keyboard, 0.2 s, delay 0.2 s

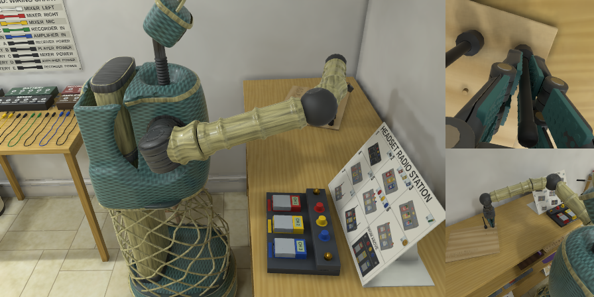R 434 839 1445, 0 100 0, -39 0 -92, 8. Base. Camera 901, -3 57 82, 100 5 0

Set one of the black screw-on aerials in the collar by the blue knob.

> a2 r23 s10 x8
